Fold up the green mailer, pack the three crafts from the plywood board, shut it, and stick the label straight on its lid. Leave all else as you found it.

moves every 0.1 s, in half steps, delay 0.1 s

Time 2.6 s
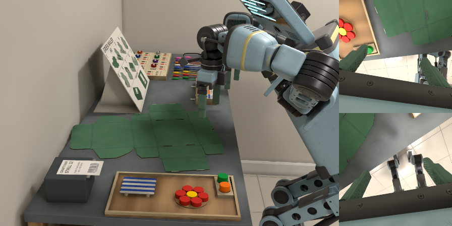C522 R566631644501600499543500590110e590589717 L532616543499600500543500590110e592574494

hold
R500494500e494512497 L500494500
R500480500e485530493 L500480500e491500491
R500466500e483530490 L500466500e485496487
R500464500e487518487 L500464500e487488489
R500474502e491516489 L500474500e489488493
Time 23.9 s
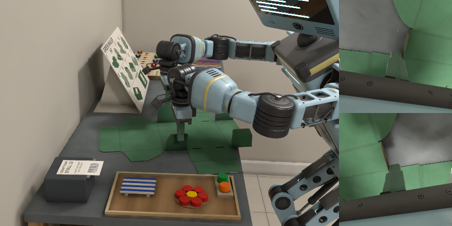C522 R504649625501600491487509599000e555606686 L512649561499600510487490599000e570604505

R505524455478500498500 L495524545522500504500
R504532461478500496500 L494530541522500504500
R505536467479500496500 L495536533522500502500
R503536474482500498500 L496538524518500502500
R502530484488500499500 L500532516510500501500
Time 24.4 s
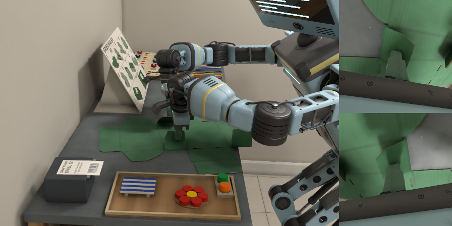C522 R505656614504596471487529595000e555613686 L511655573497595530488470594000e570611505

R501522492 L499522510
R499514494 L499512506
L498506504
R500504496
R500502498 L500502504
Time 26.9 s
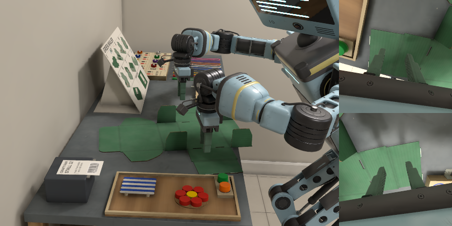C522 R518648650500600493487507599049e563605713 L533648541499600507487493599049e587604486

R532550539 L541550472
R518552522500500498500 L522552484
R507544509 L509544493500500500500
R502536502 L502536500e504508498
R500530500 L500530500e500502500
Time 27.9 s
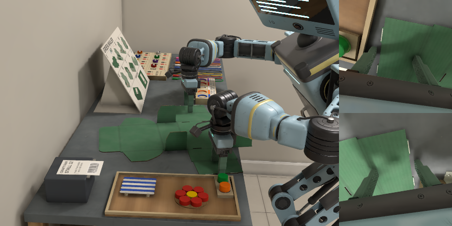C522 R525662657500600494487506599076e569613723 L541662536499600506487494599076e597609479

R497502486 L495502515
R499500486 L496502517
R499494488 L497496512
R499488494 L499488506
R501474492 L499474508
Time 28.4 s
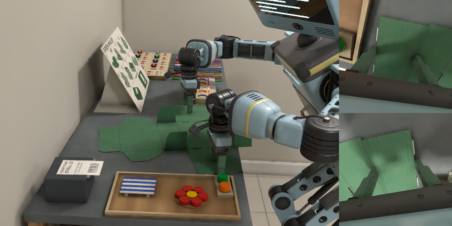C522 R524662655501600494487506599077e568613722 L540661538499600506487494599077e595609480

R503462490 L499464510
R503458486 L497460514
R502460480 L498460520
R504462476 L496460524
R503464472 L495464529
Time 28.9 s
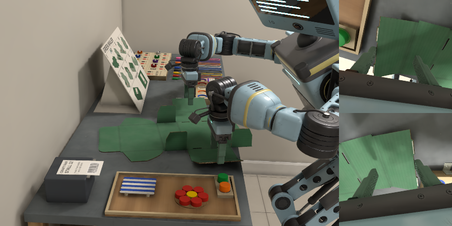C522 R525652652501600494487506599077e567609720 L540652540499600506487494599077e594606481

R505470465 L495470535
R504478461 L494478539
R504484459 L494484541
R505486455 L495486545e470488525
R505492453e485488467 L493492547e473486527
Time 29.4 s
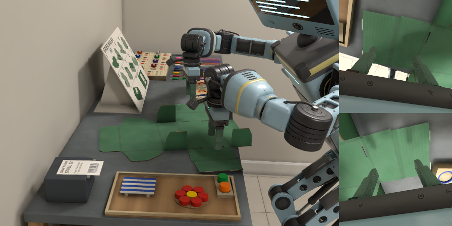C522 R526646643501600493487507599076e563606713 L539645550499600507487493599076e587604486

R506496457 L494496541
R503492486 L497492514
R498486516 L502486484
R497466528 L503468474
R498458524 L504458478
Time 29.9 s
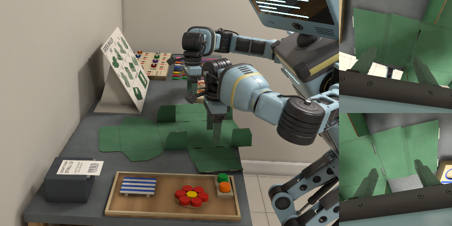C522 R526642639501600493487507599076e561603709 L538642554499600507487493599076e584601489

R499472514 L503470486
R498492504
hold
hold
R494520541 L506520461
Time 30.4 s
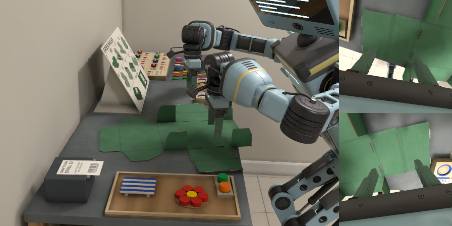C522 R526638641501600493487507599076e562601711 L538637551499600508487492599076e585599488

R490542577500498500500 L510544425500498500500
R490564575 L511566427
R491578553 L509578449
R495578529 L505576473e524522483
R499564510 L501564490e511514493
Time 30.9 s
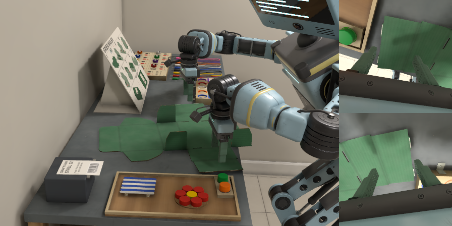C522 R524653657501600493486507599076e568608722 L541652537499600507486493599076e596606480

R500550502 L500550498
R500538500 L500538502
R500524500 L500522502
hold
L500508500
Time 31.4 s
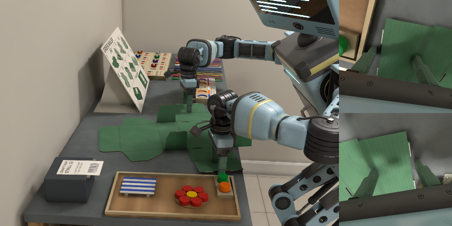C522 R524662657500600493486507599076e569614723 L541662536499600506486493599076e597609479

hold
hold
R502504496 L498506504
R501502492 L497504508
R503502488 L495502513
R503502486 L496502517
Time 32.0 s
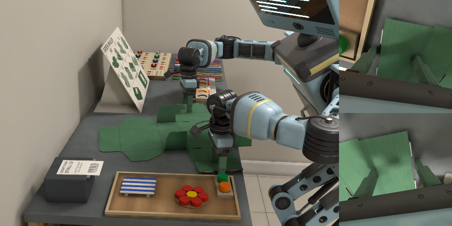C522 R524662656500600494486506599076e569614723 L540662537499600506486494599077e596609479

R503502488
hold
hold
hold
R499502494 L499504508
R501500492 L499502510
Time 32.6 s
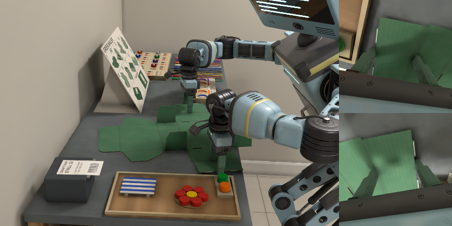C522 R524662655501600494486506599076e568614722 L540662538499600506486494599077e595609480

R501496492 L499496510
R501486492 L499488510
R501472490 L499474510
R503464488 L497464512
R502460482e493478491 L498460518
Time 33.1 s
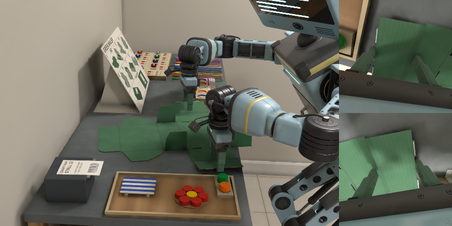C522 R524659654501600494486506599077e568613721 L540658539499600506486494599077e595608481

R502460478e491474487 L496458521
R503460474 L496460524
R505464471 L495464529
R505470467 L495470533
R505478465 L495478535e478484518
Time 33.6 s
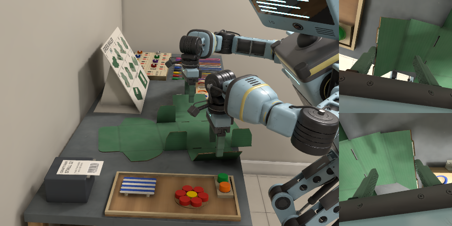C522 R525648649501600494486506599076e565607718 L539648544499600507486493599077e591605483

R504482459 L494484541
R505486455 L495488545
R505494453 L495492547
R506498459 L494496541
R503492486 L497492512
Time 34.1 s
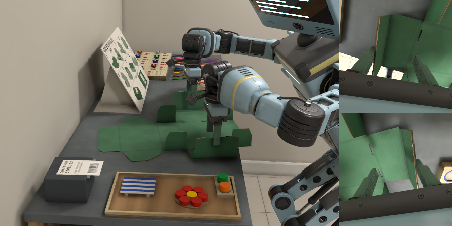C522 R526645638501600494486506599076e562605710 L538644555499600507486493599076e584602489

R498482516 L502482484
R497468526 L503468474
R498458524 L504460478
R497470514 L503472486
hold
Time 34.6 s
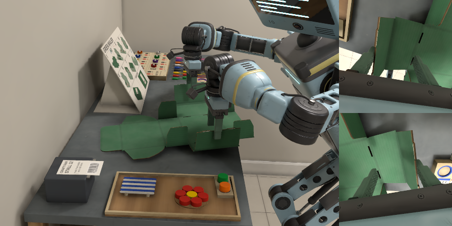C522 R526638642501600493486507599076e562602711 L538637552499600508486492599076e585600488

hold
hold
hold
hold
R502518500 L502518498
R504538504 L505536493
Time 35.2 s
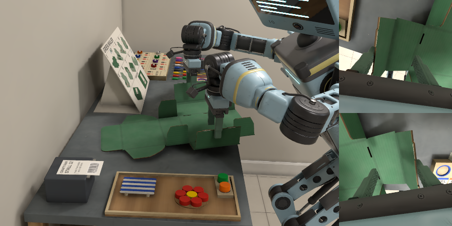C522 R526638642501600493486507599076e562601711 L538638551499600508486492599076e585600488

R502542516 L506542481e516514484
R497536530e513514527 L507536469e526510477
R494524543 L508522457e530508477
R493506547 L507508453
R495482535 L505482465
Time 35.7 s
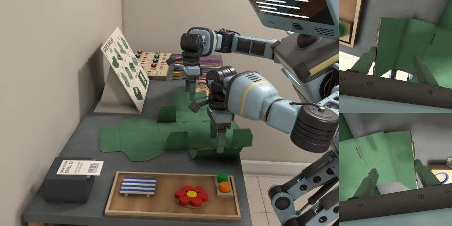C522 R525647649501600493486507599076e565605717 L540646543499600507486492599076e591603483

R498458518 L500456482
R499468506 L499466494
R500488502
L500500500
L500500500
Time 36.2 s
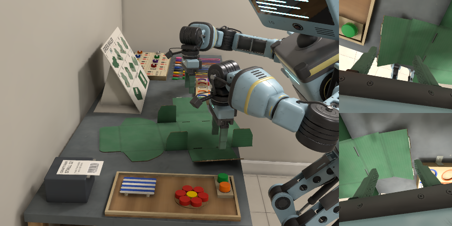C522 R525641653501600493486507599076e567603719 L541640540499600508486492599076e593602482

R506500495500504502468 L500498502500504500518
R523492473499524506500 L496496517500528502500
R541484450497546510500 L493494531501554506500
R552480440497556512500 L494492537501566506500e476494519
R554480440497558512500 L494492537501566506500e474494521
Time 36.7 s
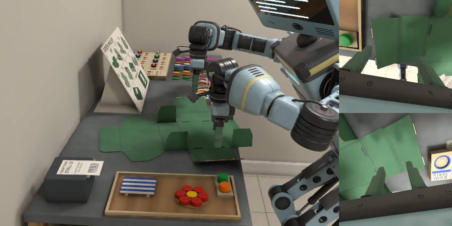C522 R531639645494600493509508599044e566602719 L540639544499600508514492599094e591602483

R552482440495558513500 L492492537501566506500e476494521
R554486440493558513500 L494492537501566506500
R554490440491558513500 L494490539501566506500
R556506442487558513500 L494494539500568504500
R555514444483556514500 L490494541503568506500
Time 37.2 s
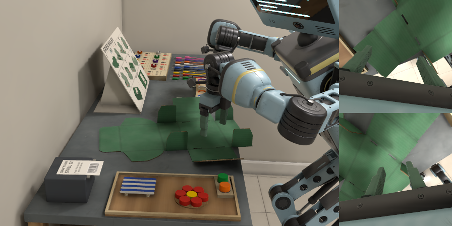C522 R547635629479598495558517580044e562596709 L538637555499600509570495571094e584601489

R557524444479554514500 L491498547503566508500
R557530444478554516500e482498440 L490506557505564508500e469502533
R557532446478554516500 L487518570507562507500e464506542
R555536448477552514500 L482538582509542507500e462518546
R551540451477548514500e489488413 L481558586513520505500
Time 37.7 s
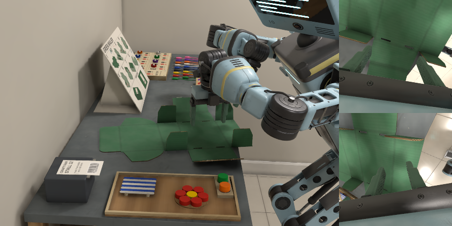C522 R562643614461592493584538538044e557595693 L535639571498599514598499519094e576602498

R539546464483536510500e494488426 L486566564510506503500
R524550477490522505500 L494564535508502501500
R511550489494510503500 L498556516
R502546496498504500500 L499550506
R500542500 L498546502
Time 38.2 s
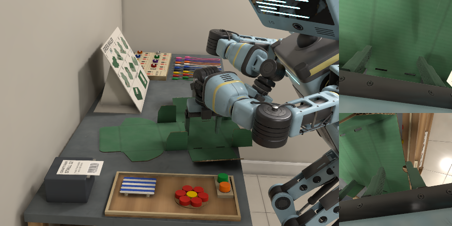C522 R570656607453588494587547512044e555597676 L532656583498598521599499513094e570611505

R500538500 L500542500
R500524500 L502526498
R500508500
hold
hold
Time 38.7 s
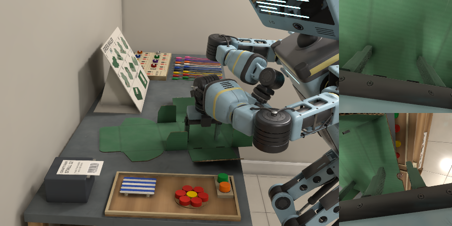C522 R570662607454588494588547512044e555602675 L532661583497598521599500513094e571615505

R484500498 L502516498
R469500495 L502518498
R472500497
R482498498
R488488497
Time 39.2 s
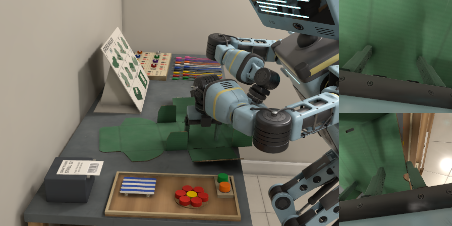C522 R566663607454589494588546512045e555602677 L532661583497598521599500513094e571615505

R490476497 L502520498
R488466497500502498500 Le500500500
R484462498499500494500
R476460496495500488500
R472464497490500485500
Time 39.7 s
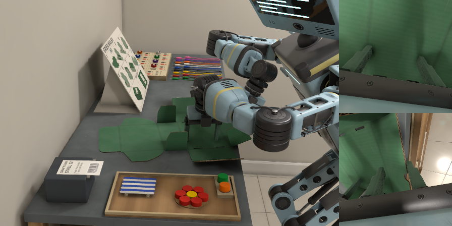C522 R564655606458591494590542513045e555599679 L532661583497598521599500513094e571614505

R471476495490500483500
R476488496490500483500
R476492496490500483500
R476492496490498483500
R473498495488498477500
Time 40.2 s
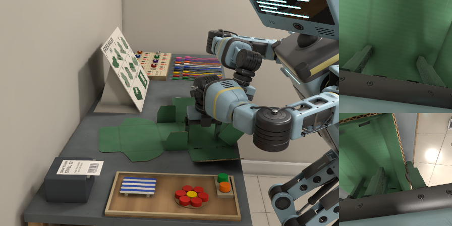C522 R558650605474596485596527510045e556600688 L532661583497598521599500514094e571614505

R471504493487496471500
R478506496491496473500
R484506500494496477500e503512512
R486506501496496478500e503512510
R486506503496496480500
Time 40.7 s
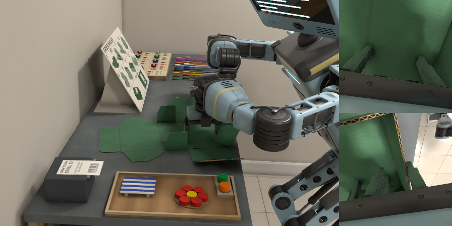C522 R554650604498597476599505513044e556606694 L532661583497598521599500514094e571614505

R490504503497496488500
R494502503500498496500
hold
hold
R494500501500500500460
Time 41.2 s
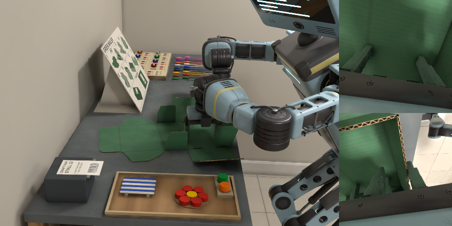C522 R553651605506597475599497515044e557608695 L532661583497598521599500514094e571614505

R492500501500500500460
R494502501500500500465
hold
hold
L502512498
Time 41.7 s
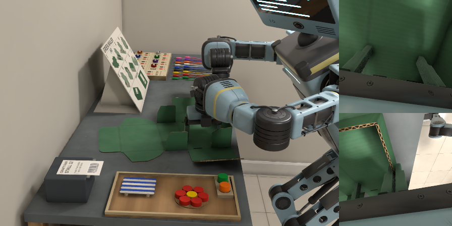C522 R552651605506597474599498515003e557608695 L532661583497598521599500514094e571614505

L498480498
L491442495
L474420487498500498500
R500504500 L459428476494500499500
R500508500 L444444465492500499500
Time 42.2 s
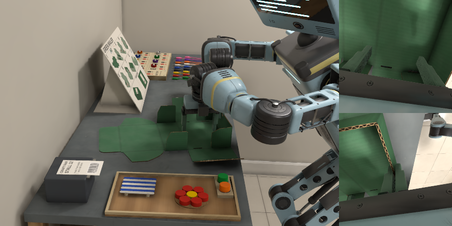C522 R552651605505597474599498515002e557608695 L528649581498598519599499513094e570609506

R500512500 L435462454492500499500
R500518500 L434480444494498501500
R500524500 L440498440496500500500
L457522448498500500500
L476546464
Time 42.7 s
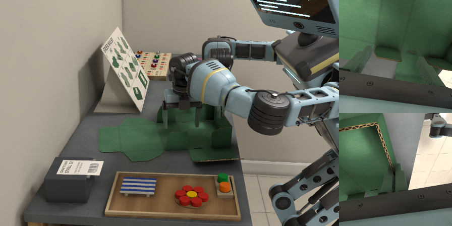C522 R552651605505597474599499515002e557608695 L512642567499599514599499513094e568604509

L492554483e509518485
L502552496
L510530501
L516512502
L516502502
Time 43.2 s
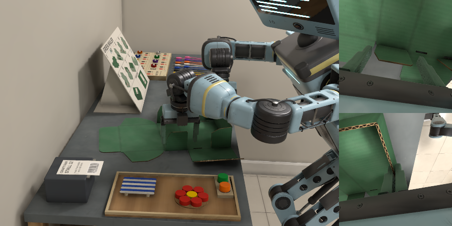C522 R552651605505596474599498515002e557609695 L512653564498599514599500514094e570609506

L514500503
L514496503
L517490504
R500524500 L521482504
L524478504
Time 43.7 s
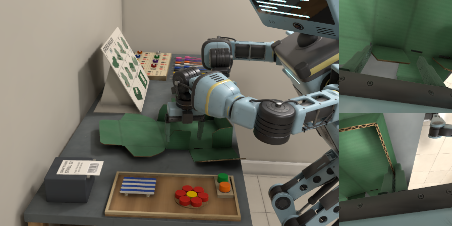C522 R552651605506596474599498516002e557609695 L516651565497599514599501514095e571608504

L529476505
L533478507
L539482506
L545484507
L551490507
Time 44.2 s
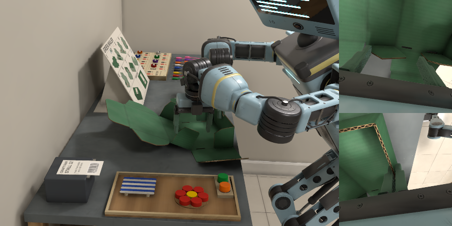C522 R552651605507596474599498517003e557609695 L523644566496599514599502514095e573606501

L551496507e511492487
L535502505
hold
hold
hold
